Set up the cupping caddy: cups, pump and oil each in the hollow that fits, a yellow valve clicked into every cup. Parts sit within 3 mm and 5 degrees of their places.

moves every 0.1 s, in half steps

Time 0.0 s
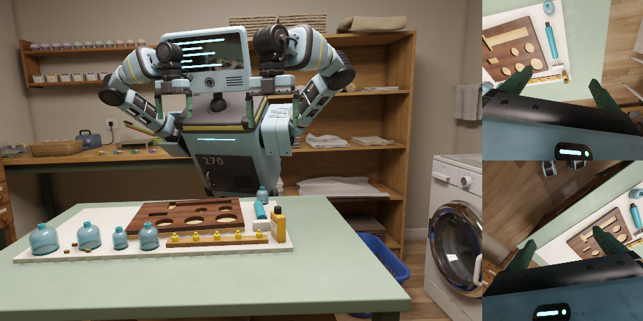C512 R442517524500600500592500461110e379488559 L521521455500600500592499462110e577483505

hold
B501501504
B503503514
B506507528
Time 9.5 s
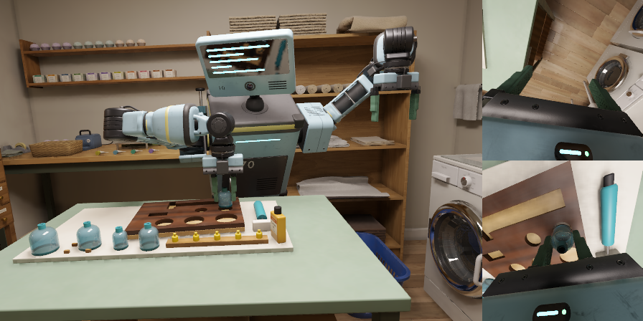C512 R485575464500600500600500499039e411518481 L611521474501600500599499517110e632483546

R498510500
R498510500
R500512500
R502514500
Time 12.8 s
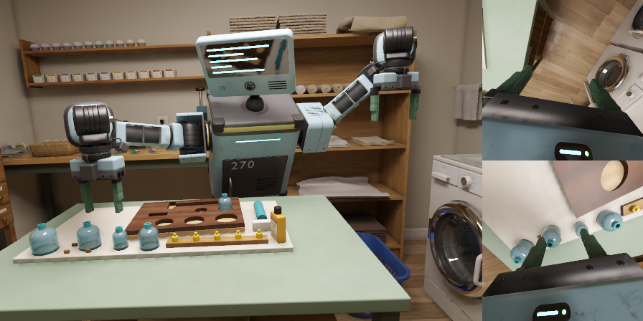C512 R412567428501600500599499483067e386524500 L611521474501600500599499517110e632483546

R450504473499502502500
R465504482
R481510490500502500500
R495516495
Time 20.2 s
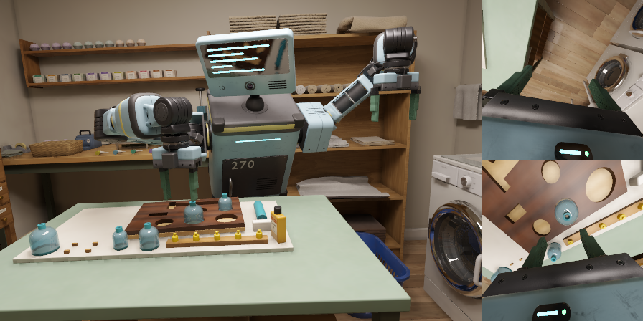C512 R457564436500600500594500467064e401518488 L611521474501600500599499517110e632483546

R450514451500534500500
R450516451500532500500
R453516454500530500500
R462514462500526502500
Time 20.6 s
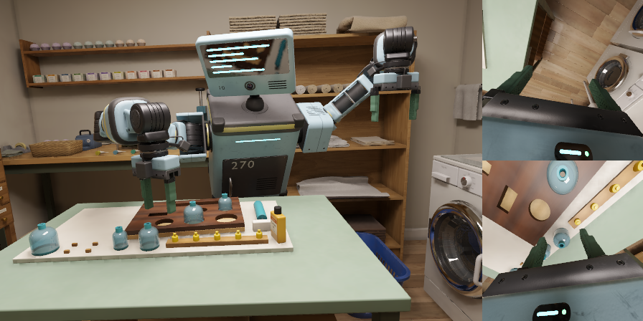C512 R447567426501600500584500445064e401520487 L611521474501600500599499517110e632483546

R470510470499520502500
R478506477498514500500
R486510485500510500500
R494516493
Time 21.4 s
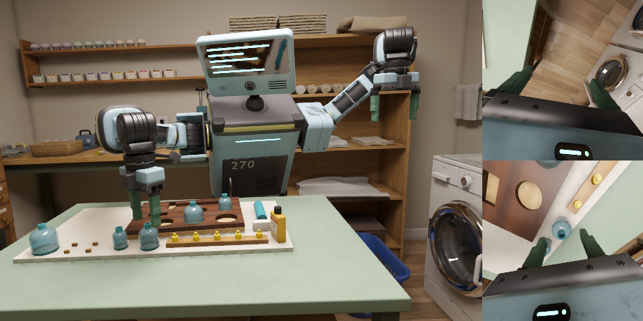C512 R441572420500600500576500435064e402522486 L611521474501600500599499517110e632483546

hold
hold
hold
R499524504
R499548504
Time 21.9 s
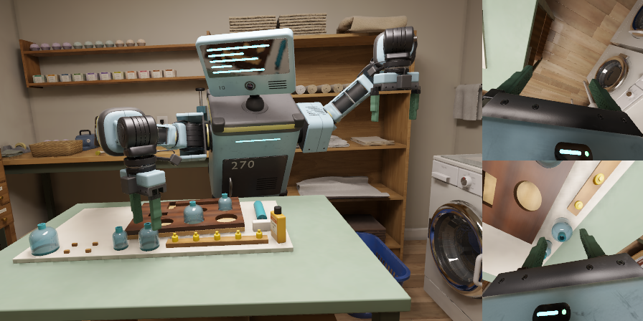C512 R441576421500600500576500435064e402523486 L611521474501600500599499517110e632483546

R499552502
R500538500
R500524500
R500512500
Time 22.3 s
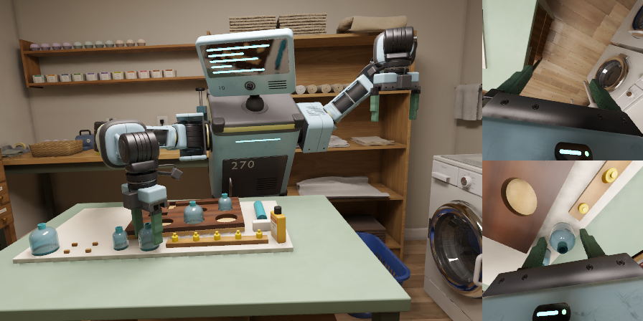C512 R441583421500600500576500435064e401526486 L611521474501600500599499517110e632483546

R500506500
hold
hold
R500500500500500500477
hold
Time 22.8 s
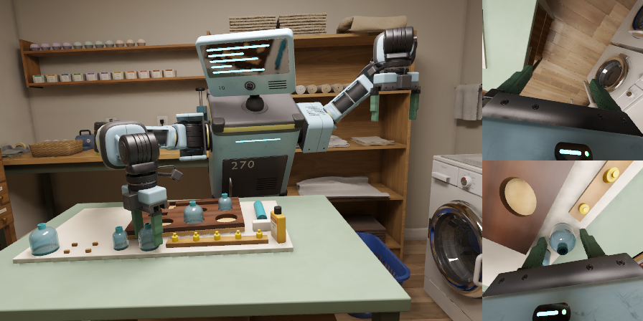C512 R441583421500600500576500435064e401527486 L611521474501600500599499517110e632483546

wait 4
R500500500500500500494
hold
hold
R500474502e502480501
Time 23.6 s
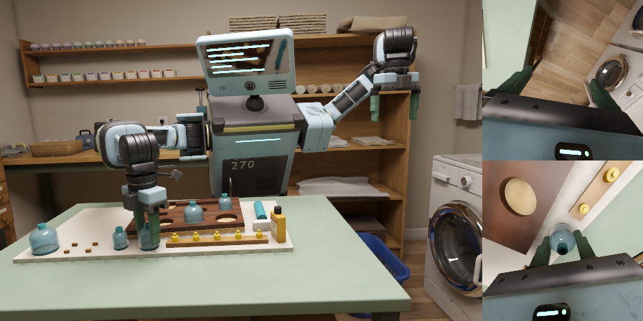C512 R441583421500600500576500435045e401527486 L611521474501600500599499517110e632483546

R501448506e500470506
R505434519500492500500
R507442537500484500500
R509464553500476500500
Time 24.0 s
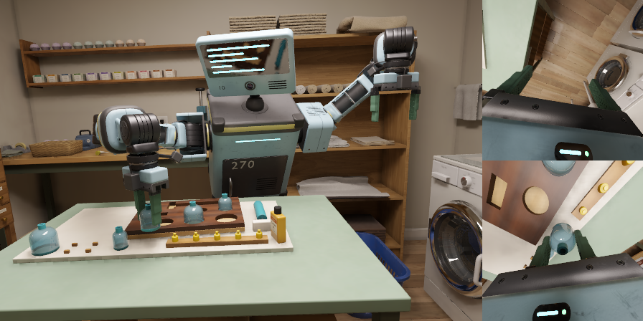C512 R442571425500600500580500440045e399521488 L611521474501600500599499517110e632483546

R510492565500468500500
R512506563500468500500
R511510553502474500500
R510508539502480500500
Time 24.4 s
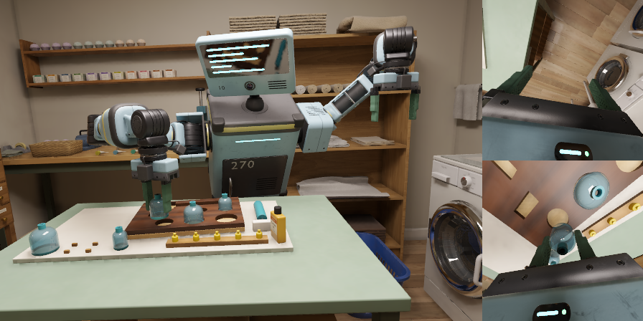C512 R445571438500600500591500459045e392522494 L611521474501600500599499517110e632483546

R507508527500486500500
R503512514500492500500
R499518504
R498514500
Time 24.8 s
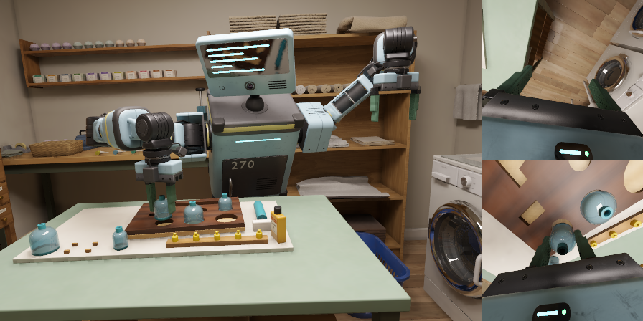C512 R446574442500600500594500465045e391524495 L611521474501600500599499517110e632483546

R500508500
hold
R500502500
hold
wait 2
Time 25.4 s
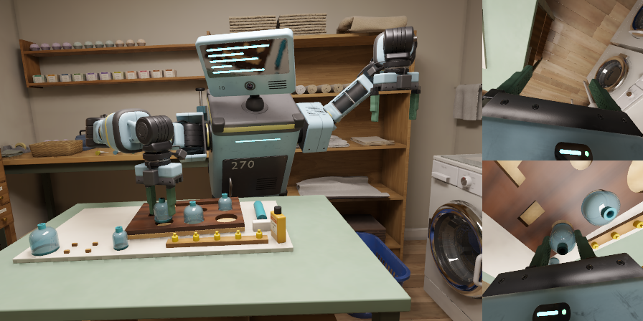C512 R446575442500600500594500465045e390524495 L611521474501600500599499517110e632483546

R500504502
R502508501
R500510502
R500508500
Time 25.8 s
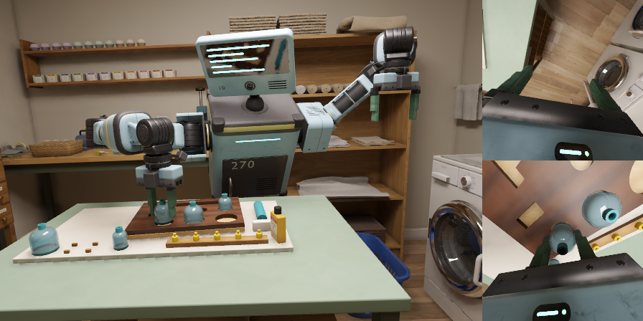C512 R446576442500600500594500465045e390525495 L611521474501600500599499517110e632483546

R500510500
R500514500
R500514500
R500510500
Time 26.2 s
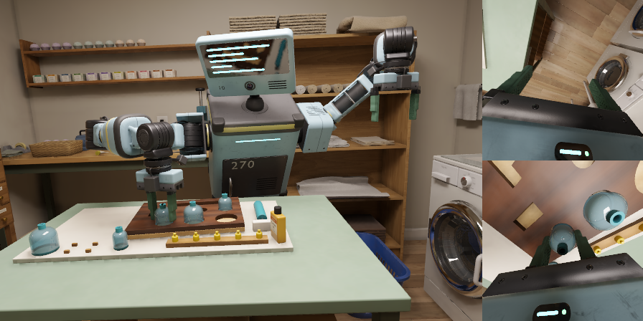C512 R446579442500600500594500465045e390526495 L611521474501600500599499517110e632483546

R500506500
hold
R500502500
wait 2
R500502500500500500513
hold
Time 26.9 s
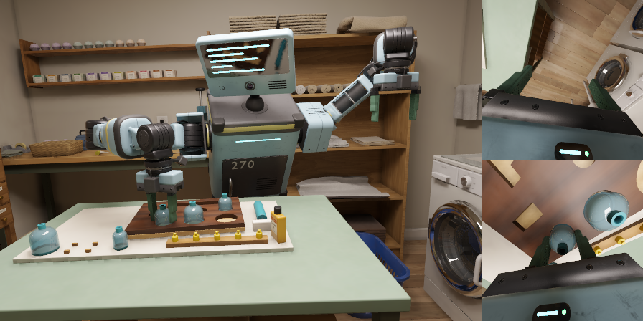C512 R446580442500600500594500465054e390526495 L611521474501600500599499517110e632483546

hold
hold
R500488500
R500468500e502482501
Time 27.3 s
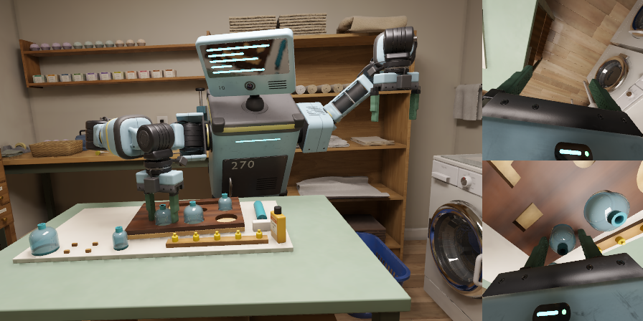C512 R446579442500600500594500465058e390526495 L611521474501600500599499517110e632483546

R497448497e504474501
R492432492500498500500
R478442479500490500496
R457470461500480500500
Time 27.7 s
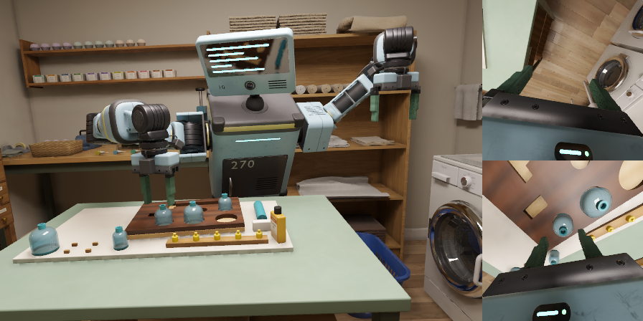C512 R443567440500600500595500468054e391521495 L611521474501600500599499517110e632483546

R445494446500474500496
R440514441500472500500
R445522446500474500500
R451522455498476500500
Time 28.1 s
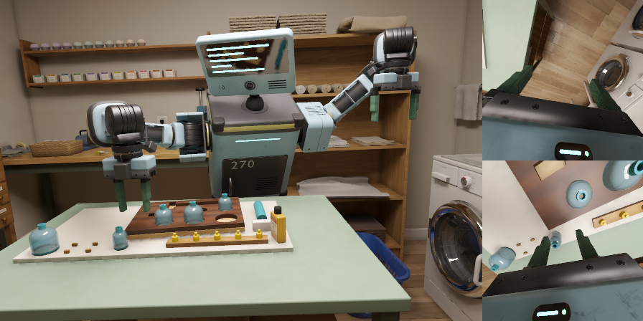C512 R431568428500600501599500488050e392523494 L611521474501600500599499517110e632483546

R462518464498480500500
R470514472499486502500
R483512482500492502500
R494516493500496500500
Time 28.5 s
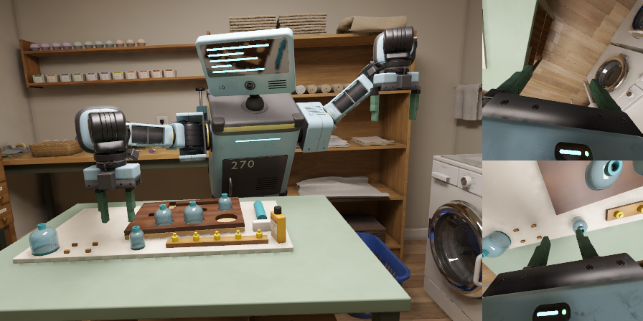C512 R424571422500600500600500499050e394524492 L611521474501600500599499517110e632483546

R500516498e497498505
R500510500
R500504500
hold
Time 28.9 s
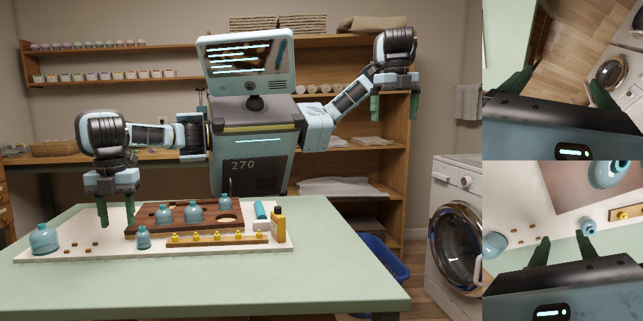C512 R424574422500600500600500500050e394524492 L611521474501600500599499517110e632483546

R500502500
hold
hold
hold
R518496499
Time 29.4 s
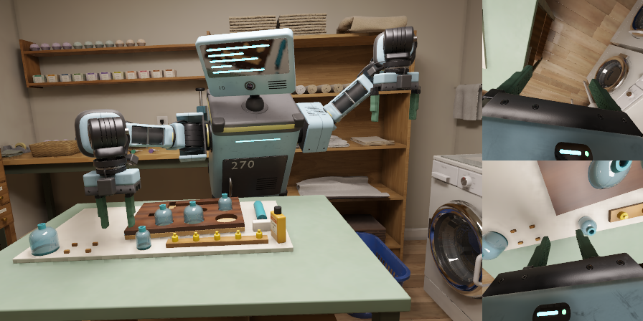C512 R424574422500600500600500500050e394524492 L611521474501600500599499517110e632483546

R539492498
R551488497
R551488497
R543492497
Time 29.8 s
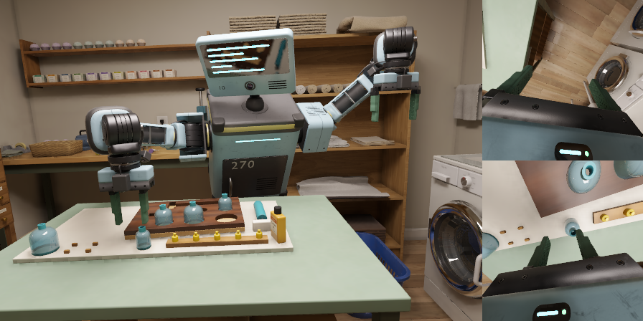C512 R434572421500600500600500500050e398523489 L611521474501600500599499517110e632483546

R531496498
R516506498
R504514499
R500514500
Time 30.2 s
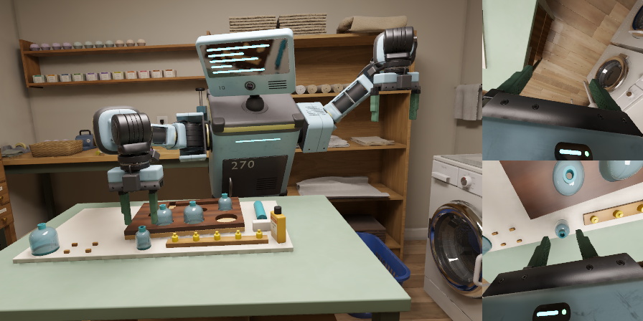C512 R438573421500600500600500500050e400523487 L611521474501600500599499517110e632483546

R498508500
R498504500
R500502500
hold
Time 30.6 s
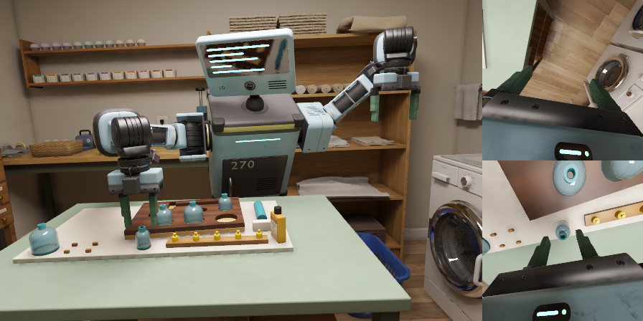C512 R438574421500600500600500500050e400524487 L611521474501600500599499517110e632483546

hold
hold
R500518500
R500536498
R500542498
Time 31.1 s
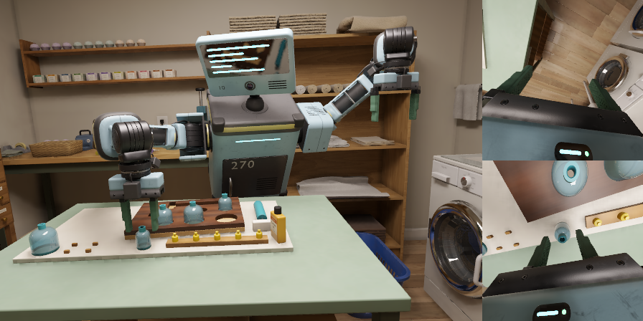C512 R438578421500600500600500500050e399525487 L611521474501600500599499517110e632483546

R500536500
R500524500
R500514500
R500506500
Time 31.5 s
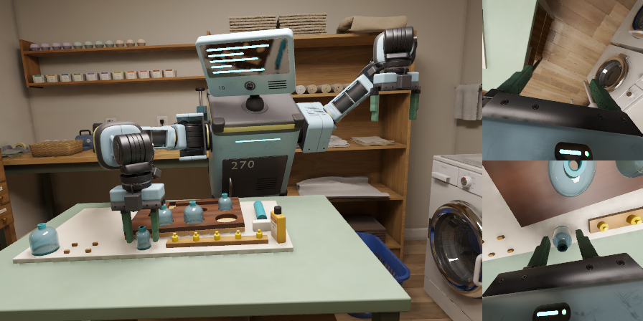C512 R438584421500600500600500500050e399528487 L611521474501600500599499517110e632483546

hold
R500500500500500500479
hold
hold
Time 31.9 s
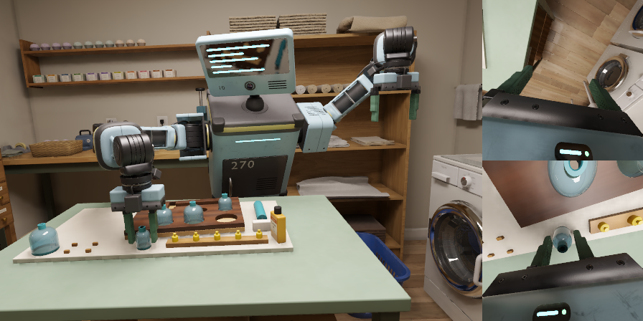C512 R438584421500600500600500500035e399528487 L611521474501600500599499517110e632483546

hold
hold
hold
R500474500500500500494
R500446500
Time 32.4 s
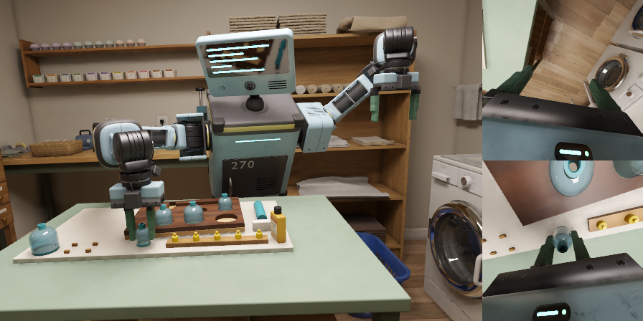C512 R438580421500600500600500500033e399527487 L611521474501600500599499517110e632483546

R500422502e505466503
R504414509e505458505
R520424532
R539446558
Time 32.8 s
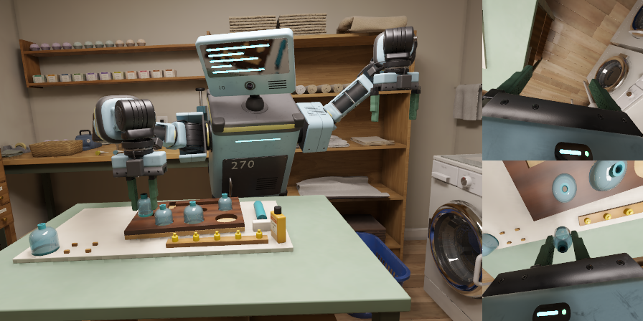C512 R441564425500600500600500500033e399520488 L611521474501600500599499517110e632483546

R552476574
R558498582
R559512586
R559516586
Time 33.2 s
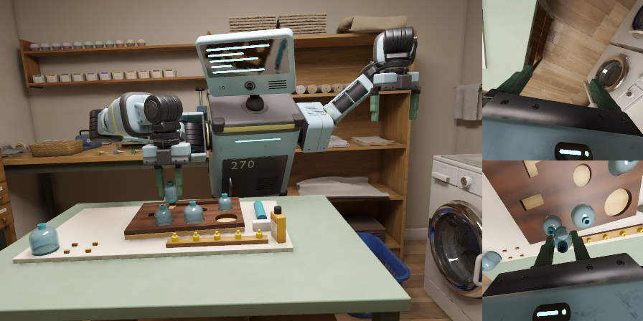C512 R454563443500600499600500500033e396519492 L611521474501600500599499517110e632483546

R561516588e497494505
R558516584
R549522572
R538528554
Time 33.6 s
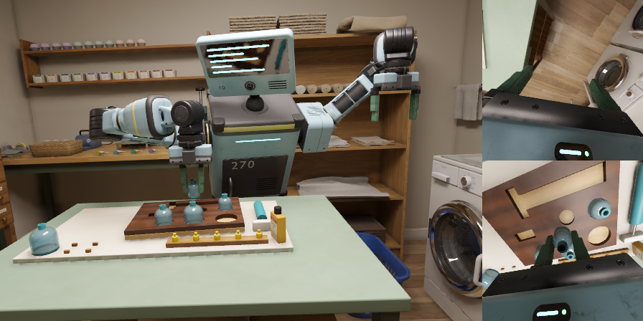C512 R465567460500600499600500500033e395518492 L611521474501600500599500517110e632483546

R524534531
R512534514
R503530505
R500522500
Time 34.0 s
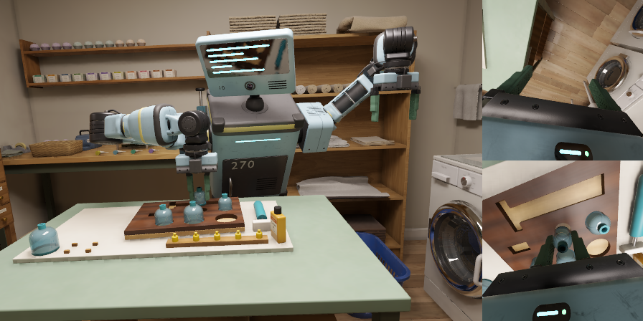C512 R467574463500600500600500500033e396521491 L611521474501600500599499517110e632483546

R500516500
R500508500
R500504500
hold
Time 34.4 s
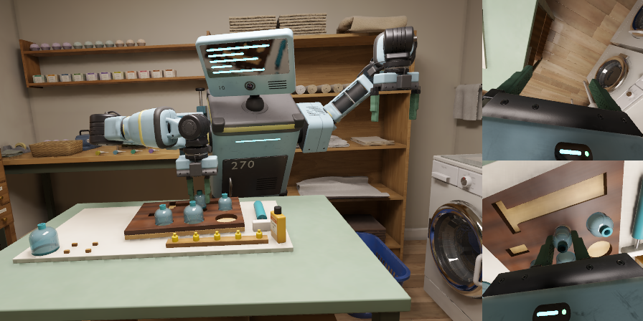C512 R467575463500600500600500500033e396522491 L611521474501600500599499517110e632483546

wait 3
R501502498
R501506498
R502508500
R500510500
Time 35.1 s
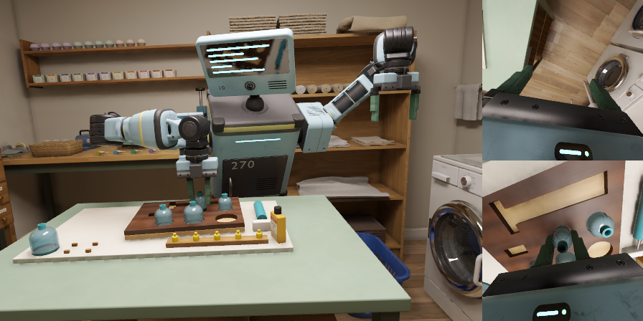C512 R468576463500600500600500500033e396522491 L611521474501600500599499517110e632483546

R500512500
R500514500
R500512500e502498500
R500510500
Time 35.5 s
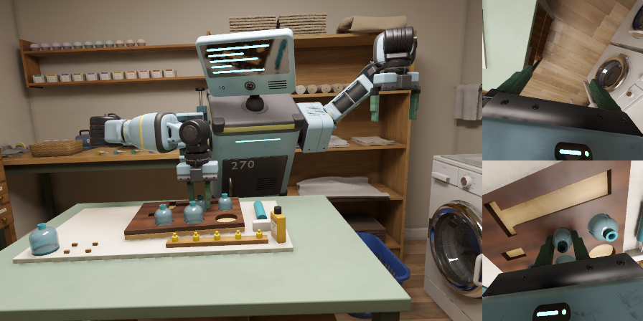C512 R468579463500600500600500500033e396523490 L611521474501600500599499517110e632483546

R500506500
R500504500
hold
hold
R500502500500500500513
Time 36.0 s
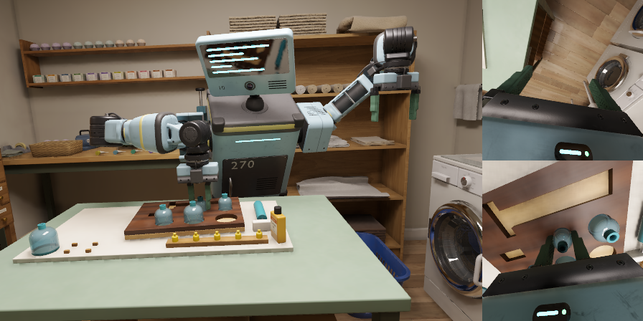C512 R468580463500600500600500500033e396523490 L611521474501600500599499517110e632483546

hold
hold
hold
R500486500
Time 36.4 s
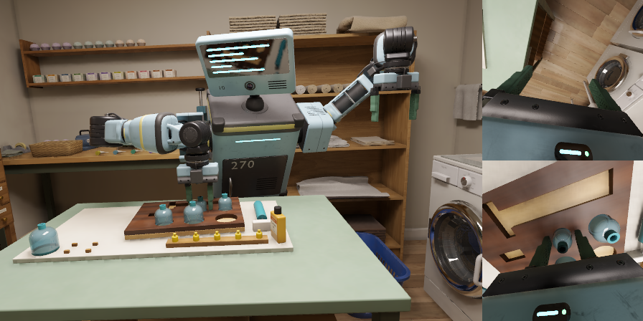C512 R468580463500600500600500500046e396523490 L611521474501600500599499517110e632483546

R500460500
R493438496
R479424491500502500500
R456434482500508500507
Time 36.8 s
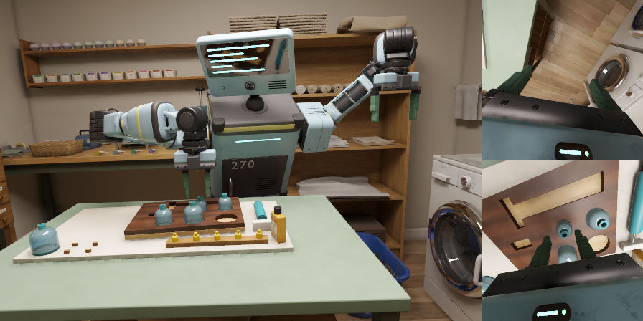C512 R466568462500600500600500499046e395519492 L611521474501600500599499517110e632483546

R430462468500514500500e467496533
R411488458500516500511e460506539
R404500454500516500500e460514539
R402504455500516500506e467518533
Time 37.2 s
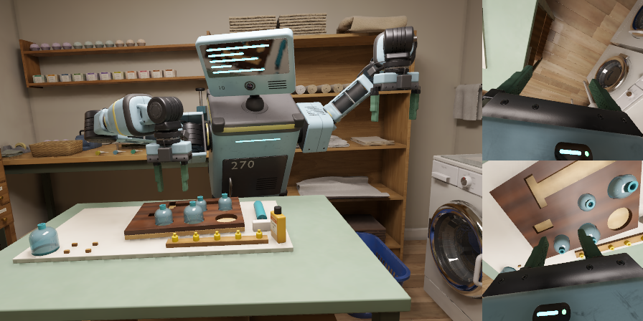C512 R448563454501600500599499488058e387520500 L611521474501600500599499517110e632483546

R404504456500516502500e474518527
R404504454500516502505e479512524
R404506454500516500500
R404506454498518500505
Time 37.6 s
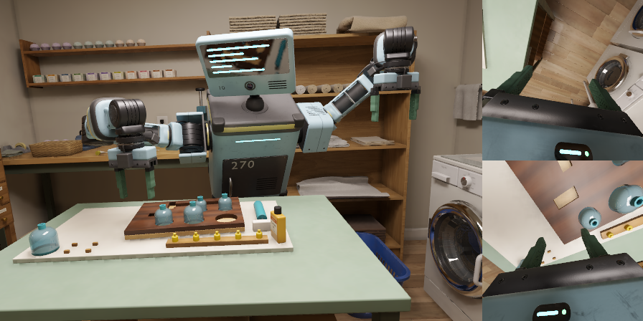C512 R427564444501600500597499476069e382523505 L611521474501600500599500517110e632483546

R406506456498518500500
R406506456500516500500
R406504456500516502500
R404504456499516502500e506494492
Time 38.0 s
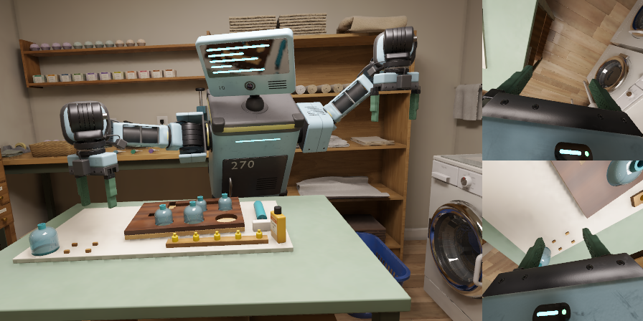C512 R406565434501600501593500463074e382525506 L611521474501600500599499517110e632483546

R406506456498516500500
R413504456498516500500
R424506461500514502500
R443504469499510502500
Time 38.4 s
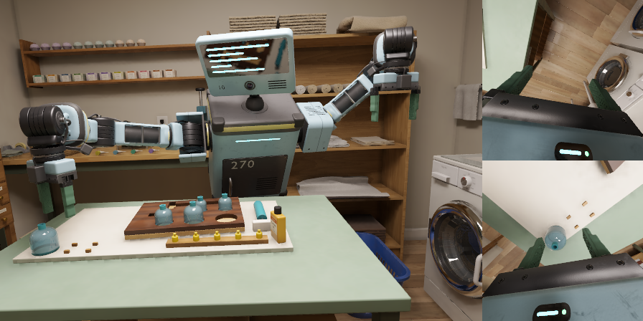C512 R386567426501600501588500453074e385524501 L611521474501600500599499517110e632483546

R459502477499508502500
R474504486
R490512492
R500516498
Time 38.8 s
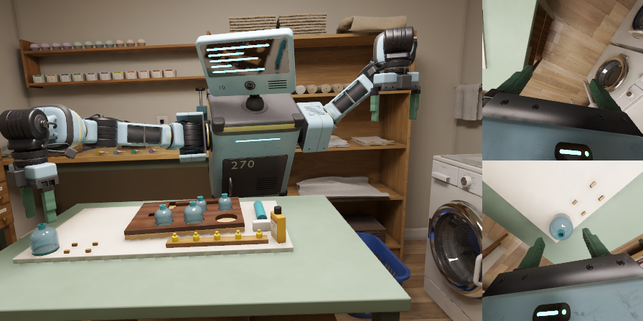C512 R380568422500600500586500450074e388524498 L611521474501600500599499517110e632483546

R502512500
R500506500
hold
hold
hold
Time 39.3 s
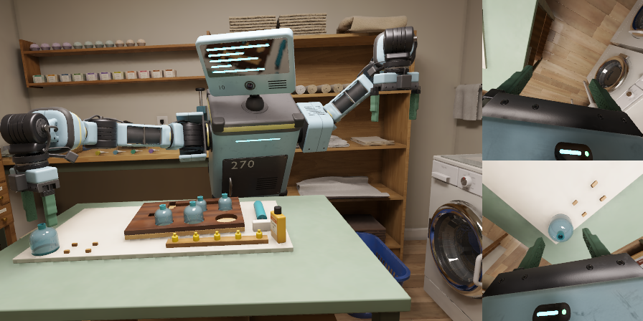C512 R380570422500600500586500450074e388525498 L611521474501600500599499517110e632483546

R496530501
R492560502
R492560502
R498540500
